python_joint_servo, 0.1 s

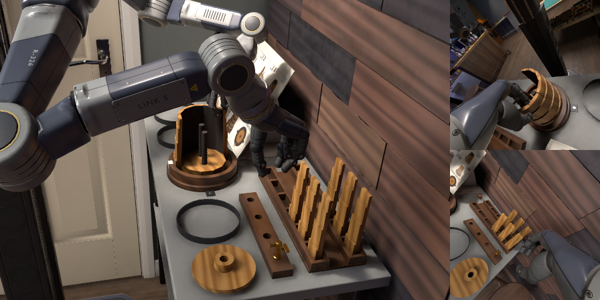R joints 102 57 -85 110 71 -69 -18, 398 -371 274, 0 0 -100, 94 34 0, 26, tips 15 26 124, 24 67 125, 6 67 125, -10 40 66, -21 39 59. L joints 30 53 -79 67 88 -97 -107, 411 101 158, -2 -1 -100, 80 60 -2, 11, tips 14 -32 124, 23 -57 126, 7 -59 125, -10 -43 56, -22 -42 51. Torso joints 789. Base. Camera 149 -1027 703, 21 84 -50, 97 -23 3
right.servo_j([1.787, 0.993, -1.485, 1.920, 1.235, -1.211, -0.318])
right.gripper.move(0.026)
right.move_thumb(0.015, 0.026, 0.124)
right.move_index(0.024, 0.067, 0.125)
right.move_middle(0.006, 0.067, 0.125)
right.move_ring(-0.010, 0.040, 0.066)
right.move_little(-0.021, 0.039, 0.059)
left.servo_j([0.524, 0.931, -1.381, 1.172, 1.545, -1.687, -1.868])
left.gripper.move(0.011)
left.move_thumb(0.014, -0.032, 0.124)
left.move_index(0.023, -0.057, 0.126)
left.move_middle(0.007, -0.059, 0.125)
left.move_ring(-0.010, -0.043, 0.056)
left.move_little(-0.022, -0.042, 0.051)
torso.move(0.789)
base.move(0.000, 0.000, 0.000)

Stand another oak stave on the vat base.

right.servo_j([1.788, 0.993, -1.485, 1.921, 1.236, -1.211, -0.318])
right.gripper.move(0.025)
right.move_thumb(0.015, 0.027, 0.124)
right.move_little(-0.021, 0.039, 0.060)
left.gripper.move(0.015)
left.move_thumb(0.014, -0.030, 0.124)
left.move_index(0.023, -0.061, 0.126)
left.move_middle(0.007, -0.062, 0.125)
left.move_ring(-0.010, -0.042, 0.058)
left.move_little(-0.022, -0.041, 0.053)
